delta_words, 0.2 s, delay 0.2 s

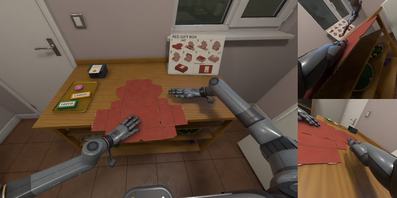R 212 554 484, -37 93 -5, -81 -30 51, 28, tips 58 103 74, 33 143 97, 6 153 101, -22 145 97. L -109 604 285, 27 89 36, -54 45 -71, 27, tips 58 -103 74, 33 -143 96, 6 -151 105, -22 -144 97. Base. Head -4 47. Camera 1405, 0 73 68, 100 0 0

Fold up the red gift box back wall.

R right 5 down 11 away 33 tipaway 4 ccw 11 tipleft 5 open 1m500500500r500500500 L down 6 tipaway 0 close 1t499500500i500499500m500497496r500500500 B500500500
